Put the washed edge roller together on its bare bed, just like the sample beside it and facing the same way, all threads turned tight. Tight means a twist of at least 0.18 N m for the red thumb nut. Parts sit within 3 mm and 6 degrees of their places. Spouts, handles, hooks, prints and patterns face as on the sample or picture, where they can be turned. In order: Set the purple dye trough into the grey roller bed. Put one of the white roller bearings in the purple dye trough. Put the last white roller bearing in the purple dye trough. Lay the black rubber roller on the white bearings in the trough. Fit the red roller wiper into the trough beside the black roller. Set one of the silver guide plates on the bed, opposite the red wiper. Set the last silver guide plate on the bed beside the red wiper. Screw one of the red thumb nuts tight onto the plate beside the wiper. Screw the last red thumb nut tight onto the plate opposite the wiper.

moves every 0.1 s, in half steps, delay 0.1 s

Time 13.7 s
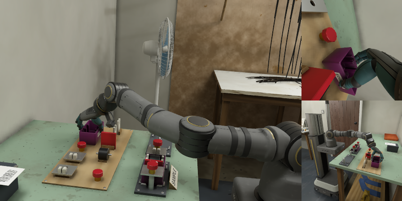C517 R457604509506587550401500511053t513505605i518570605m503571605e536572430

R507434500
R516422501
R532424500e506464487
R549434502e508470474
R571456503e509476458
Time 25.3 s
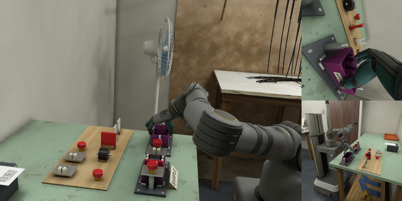C517 R519604508506588547401501510053t512506604i518570605m503571605e543560408

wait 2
Rt501517499i500489499m500495500
R500498500t500506500i500496500m500498500
R500490500t500499500i500501500m500501500
R499480497t500499500i500501500m500501500
R498464496497502501500t500498500i500502500m500502500
R495450497496506499500t500498500i500502500m500503500
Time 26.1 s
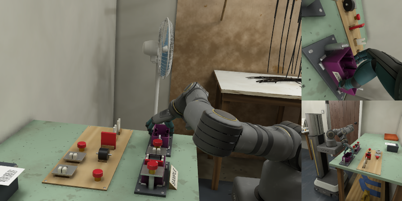C517 R519604508506588547401502510056t513503605i518572605m503572605e543559408

R490444500486518503500t500495500i500507500m500506500
R484446506478532504500t500495500i500507500m500507500
R478452511470546508500t500497500e494486523
R473460515466554511500
R469468520464558514500
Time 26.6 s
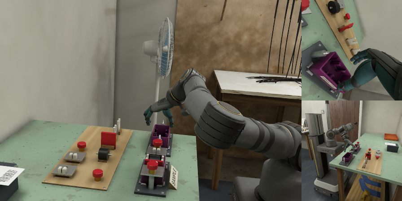C517 R517594508510592537403501524069t513498604i518579605m503579605e544555410

R467476523463560518500
R465482527465560522500
R465486527467560526500e488498543
R466490528469560527500e488504535
R466494528471562528500
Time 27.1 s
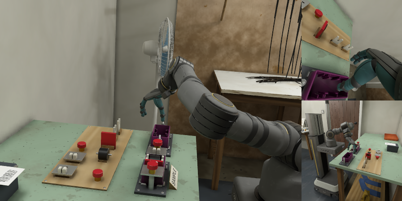C517 R509589512506600506423501564069t513498605i518580605m503580605e541554419

R466498528474562531500
R467500526476560535500
R467500526480560537500
R467500523483560539500e495514504
R467504523486560539500e494522498
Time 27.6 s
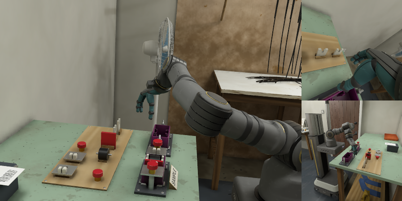C517 R502589517483598491455501589069t513498605i518580605m503580605e540554423

R467504523489560541500e494526491
R468504522493560542500e495526487
R466504521496558541500e495530482
R463506523498552538500e495532487
R460506523500544532500e492532497
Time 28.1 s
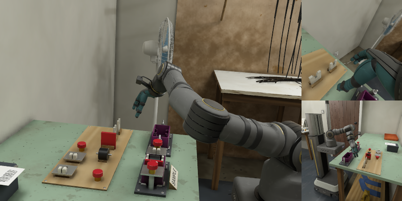C517 R495589521454589498495500600069t513498605i518580605m503580605e539560421

R464504521501528520500e493526503
R470502518500516510500
R482502512
hold
hold
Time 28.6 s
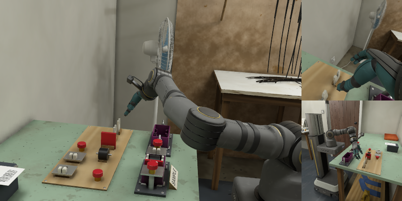C517 R488590525445583506511500599069t513498605i518580605m503580605e538563422

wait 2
Rm500499500
Rt500498500i499503500m500488498
Rt500495500i497506500m501467485
Rt500492499i496508499m502462469
Rt500493499i496506499m502469464
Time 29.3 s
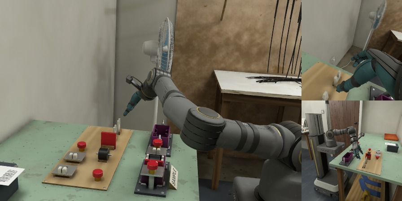C517 R488590525445583506511500599062t513493604i515586605m504550592e538563422

Rm501486474
hold
Rm500498494
Rm500500495
hold
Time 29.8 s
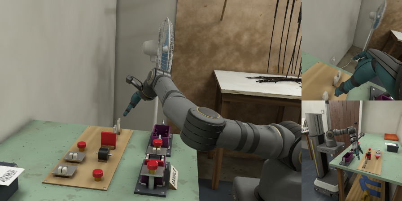C517 R488590525445583506511500599061t513489603i513589604m505536564e538563422

hold
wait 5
R494508501t500504501i500496501
R489518502t500511501i500488501
R478534504t500516501i500483501
R469544506t500513500i500485500
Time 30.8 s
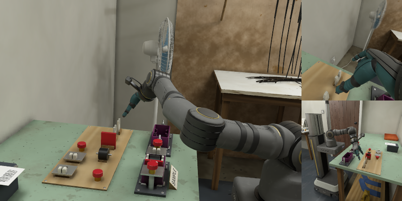C517 R487592525445583506511500599046t513499605i513578605m505537562e537564423

R468548505t500512500i500487500
R471542504t500506500i500494500
R477534501t500507500i500495500
R483524503t500501500i500499500
R489514502t500506500i500494500m500500499
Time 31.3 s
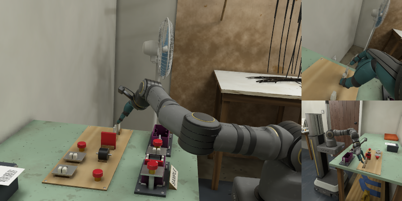C517 R481600526445583506511500599028t513511604i513566605m505537562e537568425

R494508501t500501500i500499500m501500500
Rt500503500i500497500
Rt500501500i500502500m500500501
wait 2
Rt500505500i500495500
Rt500511500i500489500
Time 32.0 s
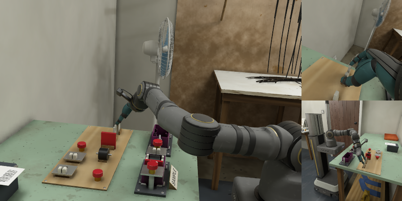C517 R480601526445583506511500599025t513514605i513565605m505537563e536568425

Rt500503500i500498500
Rt500509499i500493499m500500498
Rt501514496i502487496m500500497
Rt501517495i502483495
R500494500m500500497e499504502
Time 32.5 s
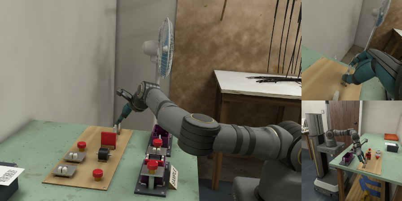C517 R480601526445583506511500599014t513521604i513559605m505537561e536568425

R502486501t501516495i502483495m500500497e500502500
R502474501t501516496
R502460501m500500497
R503448499
R508442496
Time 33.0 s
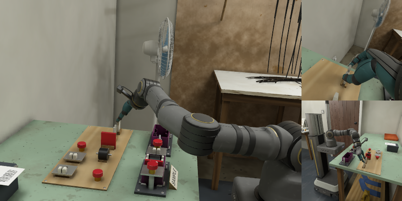C517 R481598526445583506511500599014t513521604i514558605m505537557e537568425

R518442491m500500498
R531448487e507478483
R542458481e509480472
R556470475t502517495m500501498e513484460
R569482467e517484446
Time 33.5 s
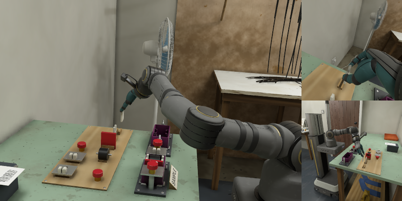C517 R485587524445583506511500599014t513521604i514558605m505537554e538563423

R585492461e522484440
R595502456e525486435
R600508452e529488433
R597510455e528492442
R586510460e526494452
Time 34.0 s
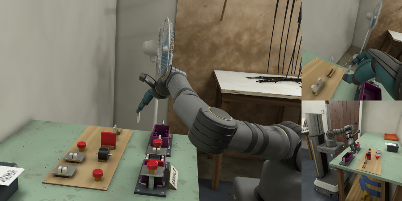C517 R503586515444583506511500599014t513521604i514558605m505538553e543559409

R568508469
R546506478
R528504488
R515502493
hold
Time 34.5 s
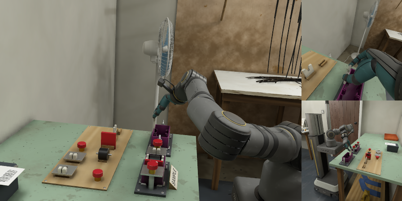C517 R514587510444583506511500599014t513521604i514558605m505538553e546559403

hold
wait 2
R499502502
R498506499498504499500
R499510497
R499510497t503517495
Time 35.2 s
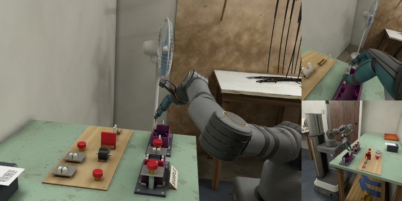C517 R515588510445583507512500599014t513521604i514558605m505538553e546559403

R500510500
R499510502
R499512502
R499512502
R500514500
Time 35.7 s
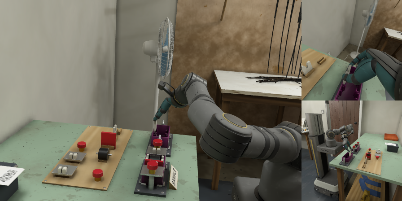C517 R514590509445583507513501599014t514521604i514558605m505538553e546560402

R499514502
R499516502
R499516502
R500514500
R500514500
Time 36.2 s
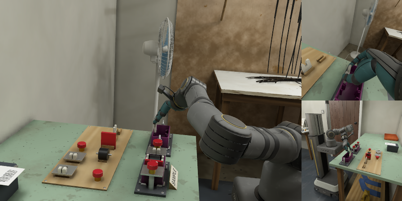C517 R514593509445583507513501599014t514521604i514558605m505538553e546560402

R500514500
R499516502
R499514502e497510501
R499514502e497510501
R500514500e497512501
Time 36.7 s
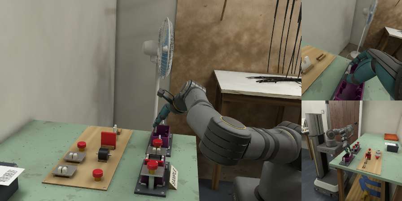C517 R514596509445583507513501599014t514521604i514558605m505538553e546562402

R502516501
R500516500
R499514502
R499512502
hold
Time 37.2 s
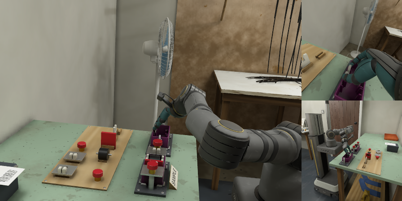C517 R514599509445583507513501599014t514521604i514558605m505538553e546563402

hold
hold
R500500500
hold
Rt501512497i501488497
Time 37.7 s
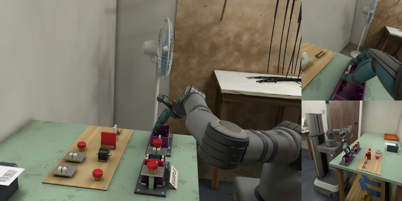C517 R514600509445583507513501599014t514521604i514558605m505538553e546564402

Rt500504499i500496499
R500496500t500499500i500501500
R502490501t500499500i500501500
R502482501t500498500i500501500
R504472501t500498500i500502500
R503464499t500496500i500504500
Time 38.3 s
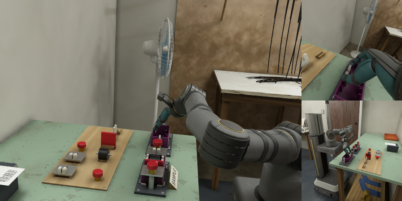C517 R515597509445583507513501599018t514518604i513561605m505538553e546563402

R496460499
R486462500t500496500i500502500m500499504
R470466501m500498506
R453472502t499498500i499501500m500499507e494502508
R436480502m500500505e490510510
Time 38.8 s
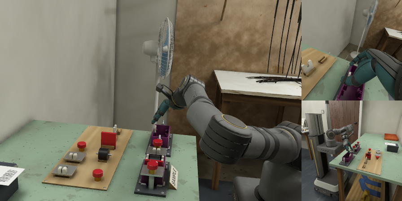C517 R512591509445583507513501599023t514514604i513564605m505536557e546560402

R421488502502498501500m500500504e488514514
R411496499e487516515
R405502500m500500502e484516523
R411504499501498503500e485516521
R424506501e486516520
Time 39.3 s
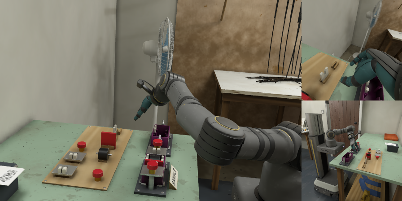C517 R496589509445583507512500599024t513514604i512565605m505536562e544563405

R444504500
R463502501
R480502501
hold
hold
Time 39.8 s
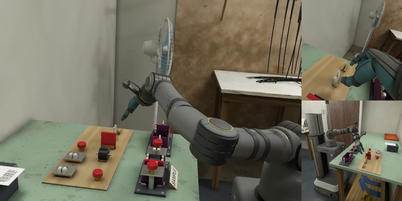C517 R486590509444583507512500599024t513514604i512565605m505536562e542565408

hold
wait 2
R494506501
R487516501
R476534503500498500500
R469546506
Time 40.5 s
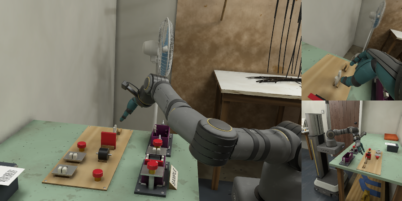C517 R485592509444583506511500599024t513514604i512565605m505536562e542566409

R469548506
R471544504e491526513
R478534504
R483526503
hold
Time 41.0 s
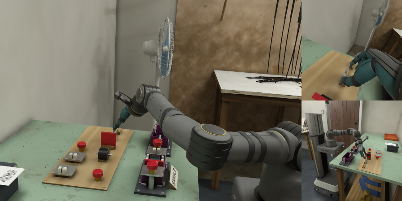C517 R480600510444583506511500599024t513514604i512565605m505536562e540569411

hold
R497502501
hold
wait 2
Rt500506500i500495500
Rt500511500i501489500
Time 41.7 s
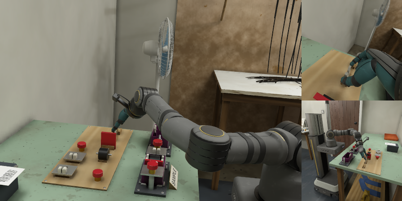C517 R479601510444583506511500599024t513514604i512565605m505536562e540571411

Rt500503500i501497500
Rt500508499i501492499m500500498
Rt501514496i502487496m500500497
Rt501517495i501484495
R500496500t502517495i502484495m500500497
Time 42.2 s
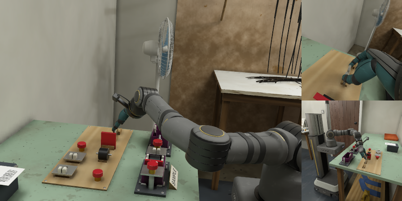C517 R479601510444583506511500599015t513520604i513558605m505537561e540571411

R500486500m500500497
R502472501
R502456501m500500497
R506444502
R514436500e503478499
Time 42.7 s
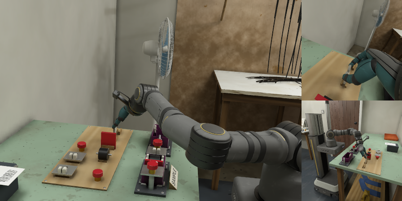C517 R479598510444583506511500599014t513521604i514558605m505537557e540569411

R529438500m500500498
R544446499
R564460498
R584474497m500501498
R605486499e523476467
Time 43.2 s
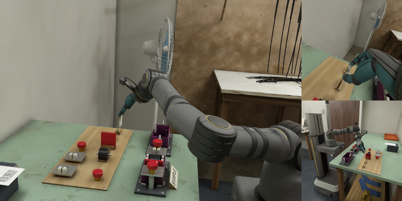C517 R487586510444583506511500599014t513521604i514558605m505537554e542562409

R623498497e524480465
R632506498e525480464
R633510497e523478474
R623510497e519480479
R606510497
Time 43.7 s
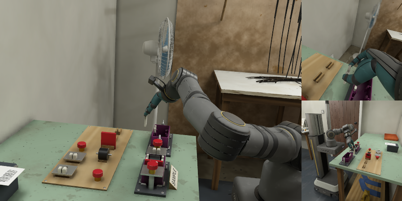C517 R511586509444582506511500599014t513521604i514558605m505538552e547558402

R582508498
R556506500
R534502499
hold
hold
